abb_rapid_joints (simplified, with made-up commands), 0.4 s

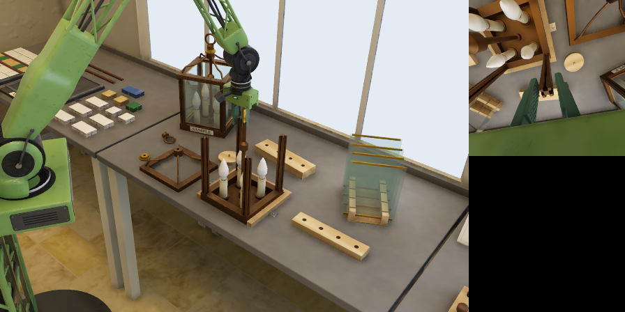R joints -7 33 118 0 28 155, 734 78 206, 1 0 -100, -52 85 -1, 30. Torso joints 678. Base. Camera 258 -1290 1029, 27 80 -54, 95 -31 2
MoveAbsJ [-6.6,33.1,118.4,-0.2,27.7,155.4], v10, fine, tool0;
g_MoveTo 29.7;
Set_torso [677.6];
Set_base [0.0,0.0,0.0];

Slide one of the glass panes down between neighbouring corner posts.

MoveAbsJ [-6.1,30.1,115.9,-0.1,33.2,152.2], v150, fine, tool0;
g_MoveTo 25.7;
Set_base [-0.1,0.2,0.0];
